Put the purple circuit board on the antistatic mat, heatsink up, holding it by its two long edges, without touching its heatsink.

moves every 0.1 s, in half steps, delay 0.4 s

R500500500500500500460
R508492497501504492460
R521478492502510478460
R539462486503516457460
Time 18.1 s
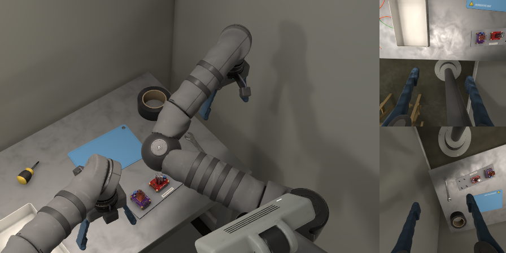C552 R543823517500600500415500447124e499792455 L468833420500600500585500553124e430761345

R554446478505524441462
R563436473506528431500
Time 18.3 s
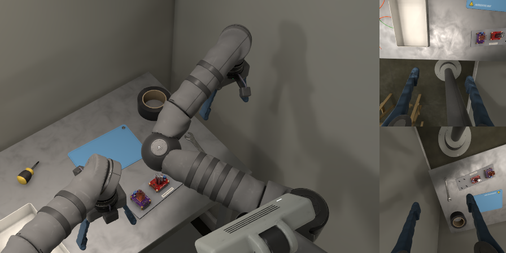C552 R543822517502600500415502448108e499792455 L468833420500600500585500553124e430761345

R565430467506532425500
R562428461506532425500
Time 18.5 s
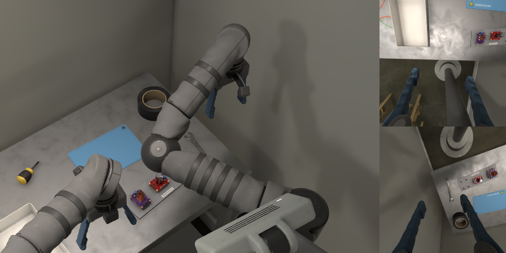C552 R546819516514599501413512452084e499794454 L468833420500600500585500553124e430761345

R557426455505534423500
R551426450503534423500
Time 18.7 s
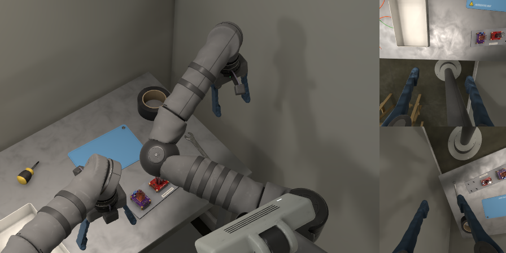C552 R550815514527596501413525458058e498798453 L468833420500600500585500553124e430761345

R542426445503536423500
R531426438501536423500
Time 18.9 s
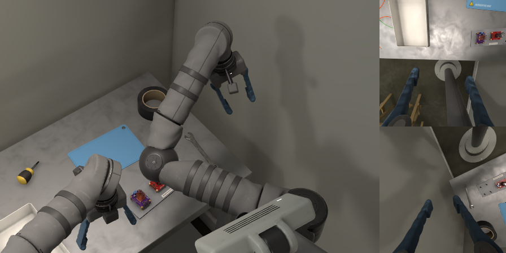C552 R555810511547588499417544466057e498803452 L468833420500600500585500553124e430761345

R522426429502538425500
R511426422502540427500
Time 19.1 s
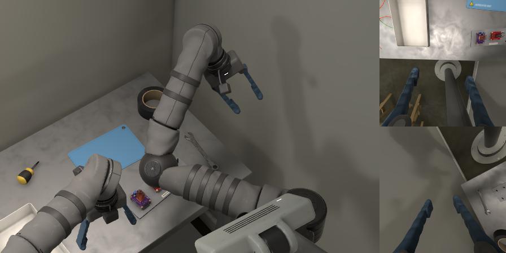C552 R560804507564577495425561474057e498809452 L468833420500600500585500553124e430761345

R503428417502542427500e527584505
R494432412502546429500e533584510
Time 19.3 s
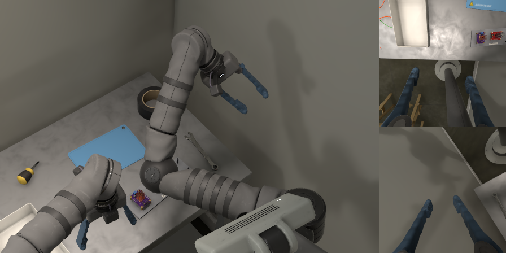C552 R563798503578562489437575481057e499815451 L468833420500600500585500553124e430761345

R486434409502548431500
R475438406503552433500
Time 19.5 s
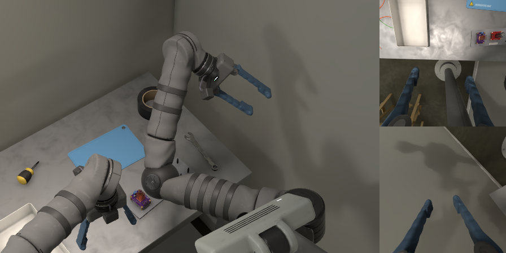C552 R564790495588541478456589489057e500821450 L468833420500600500585500553124e430761345

R465442405505556437500e550574529
R455452406507560441500e554570536
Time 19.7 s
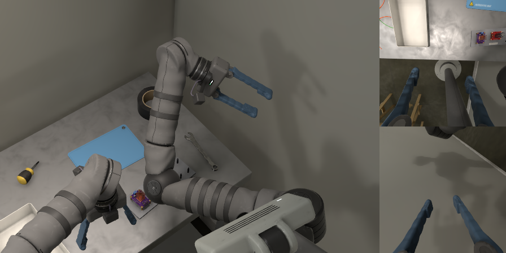C552 R564786490591528470469595493057e502828451 L468833420500600500585500553124e430761345

R447460407510564445500e555560540
R437470408514566448500
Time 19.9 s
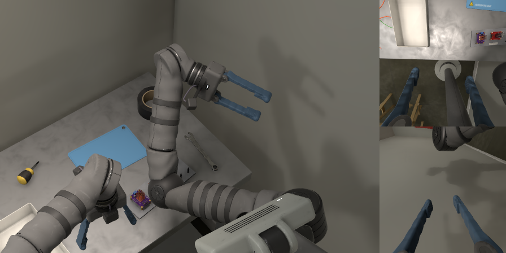C552 R561780481589507455491600498057e505833452 L468833420500600500585500553124e430761345

R428478412519568454500
R418492417525568457500
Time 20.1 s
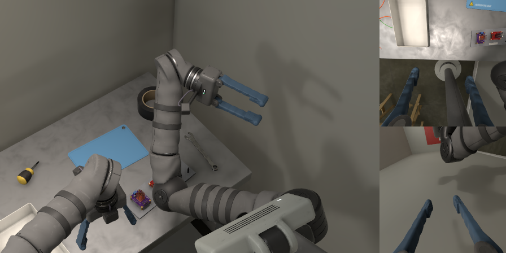C552 R558776473581495442507600500057e509839454 L468833420500600500585500553124e430761345

R411504421532570462500e581534577
R406522430541568467500e621534609
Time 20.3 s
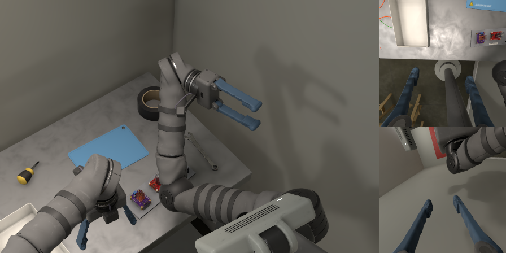C552 R554774468572488431518598501057e513844456 L468833420500600500585500553124e430761345

R401540439547566473500e656522635
R396564451554560478500e682500649
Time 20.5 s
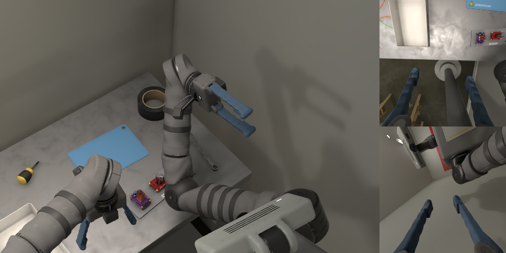C552 R548772461557484419531595503057e517846460 L468833420500600500585500553124e430761345

R395586463560554483500e689470644
R401606481565546485500e671446626
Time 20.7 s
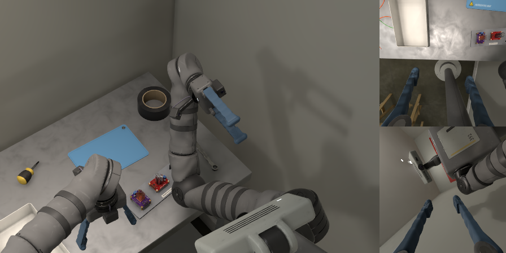C552 R538774453535490407543590506057e524849467 L468833420500600500585500553124e430761345

R409620496567538486500e642430603
R417628509567530488500e618416583
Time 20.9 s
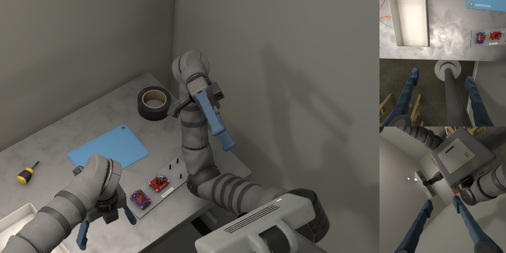C552 R530778449520502402550586512057e538850478 L468833420500600500585500553124e430761345

R424632519567524490500e590414566
R431632528565518491500e564420551
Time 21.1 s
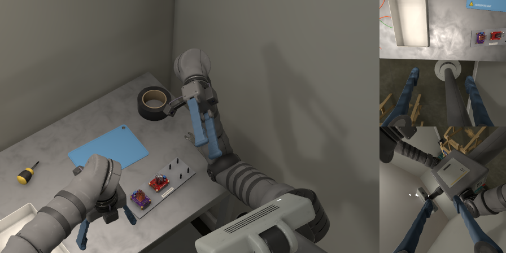C552 R523784448511514402555582518057e552847489 L468833420500600500585500553124e430761345

R438632535565514491500e538428536
R440632541563510491500
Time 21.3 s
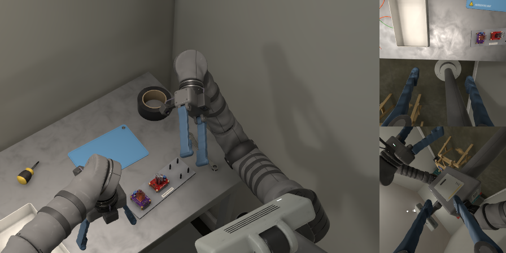C552 R515797448502535406561574529057e562841495 L468833420500600500585500553124e430761345

R442632543564506493500
R445630546564504493500
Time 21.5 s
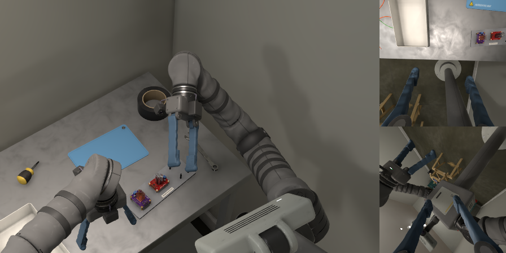C552 R509808450500551414565566539057e568834500 L468833420500600500585500553124e430761345

R447630548562502493500
R449628550561502491500
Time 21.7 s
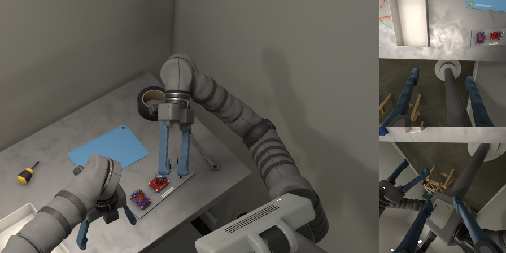C552 R505816452500562421567558545057e570829502 L468833420500600500585500553124e430761345

R451628552561500491500
R452626554561498491500
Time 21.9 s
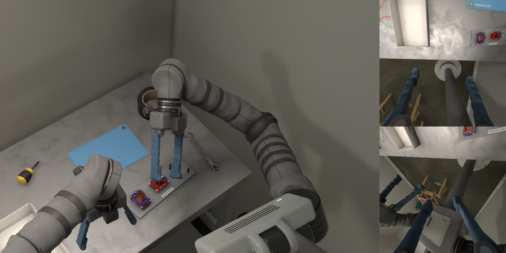C552 R501826456501574433569548554057e569825504 L468833420500600500585500553124e430761345

R452626554559496491500
R455614551553496492500
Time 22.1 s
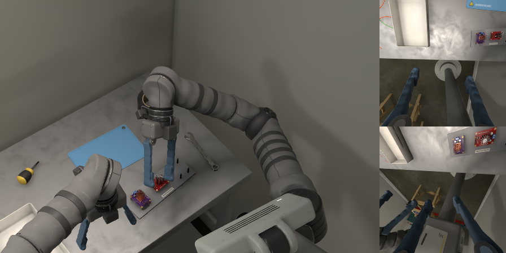C552 R496840461504586449571534562057e568822504 L468833420500600500585500553124e430761345

R464594542545498493500e461482492
R475562531532498496500e473482495
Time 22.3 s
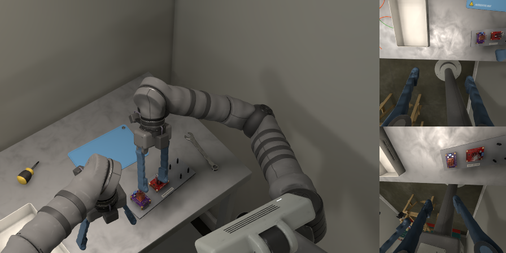C552 R492850465507593464571521567057e565820504 L468833420500600500585500553124e430761345

R488534517
hold
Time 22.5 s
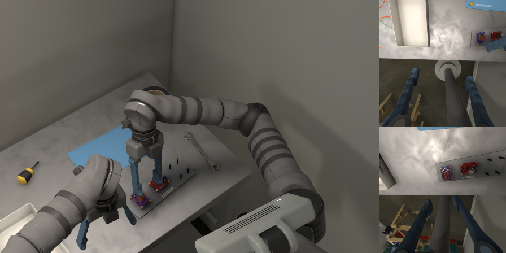C552 R489857468509596475571511570057e561818504 L468833420500600500585500553124e430761345

R498504502
hold
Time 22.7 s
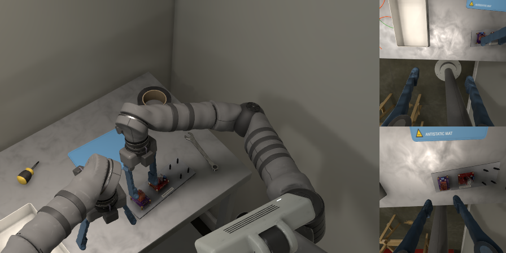C552 R487864471511598485571502571057e558817503 L468833420500600500585500553124e430761345

hold
R502514500
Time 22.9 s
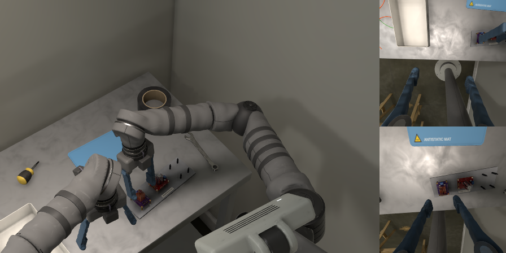C552 R486865472511599488570500571057e557816503 L468833420500600500585500553124e430761345

R504528500
R506546501
R504556502
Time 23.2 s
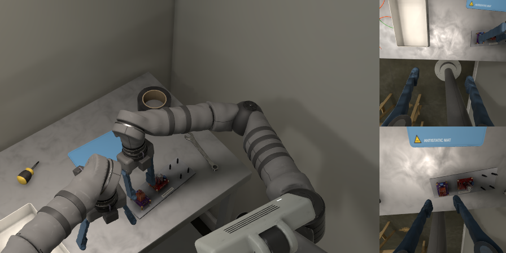C552 R486865472511599489570500571057e557816503 L468833420500600500585500553124e430761345

R502558500
R502558500
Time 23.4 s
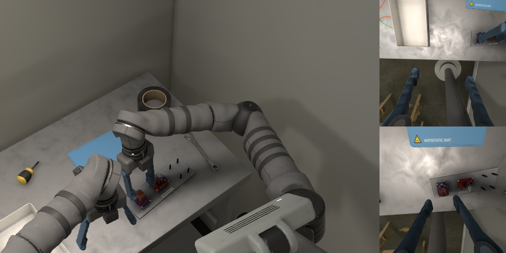C552 R486867472511599489570500571057e558817503 L468833420500600500585500553124e430761345

R500548500
R500538500502500500500
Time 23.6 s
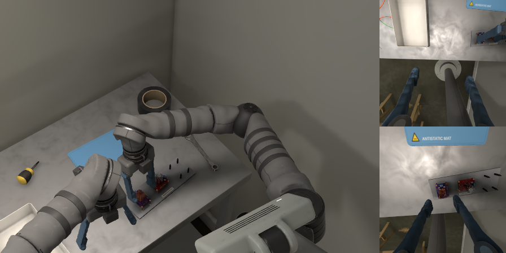C552 R487871472511599489570500571057e559820503 L468833420500600500585500553124e430761345

R500526500
R500518500
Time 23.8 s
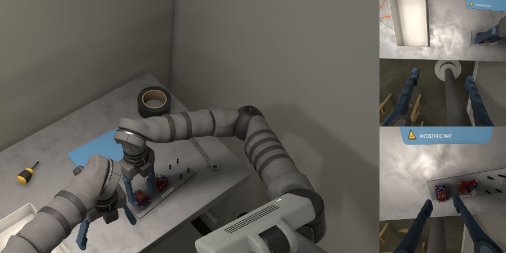C552 R487876472511599488570500571057e559822502 L468833420500600500585500553124e430761345

R500510500
hold
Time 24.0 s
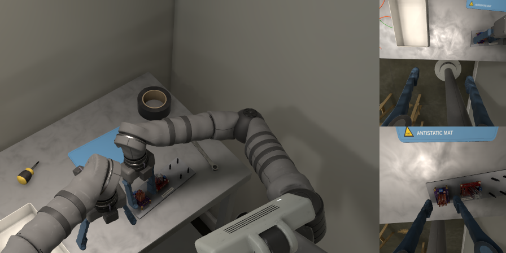C552 R487879472511599489570500571057e559824502 L468833420500600500585500553124e430761345

hold
hold
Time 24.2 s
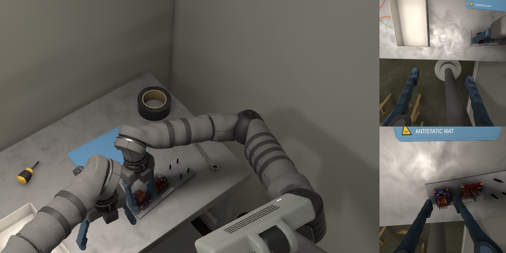C552 R487881472511599489570500571057e559825502 L468833420500600500585500553124e430761345

R500500500500500500477
hold
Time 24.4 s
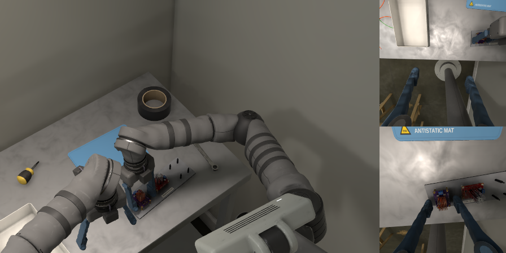C552 R487882472511599489570500571057e559825502 L468833420500600500585500553124e430761345

hold
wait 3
R500500500500500500493
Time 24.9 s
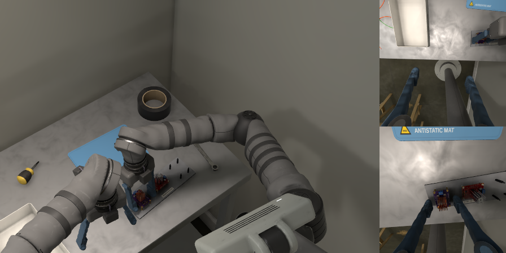C552 R487882472511599489570500571056e559825502 L468833420500600500585500553124e430761345

hold
hold
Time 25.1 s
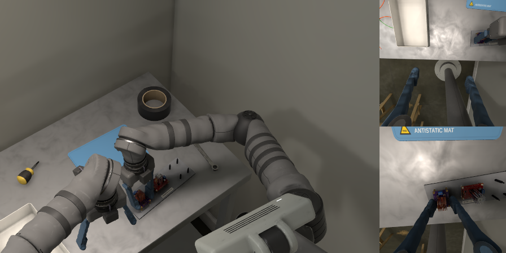C552 R487882472511599489570500571038e559825502 L468833420500600500585500553124e430761345

R500492500
R500480500
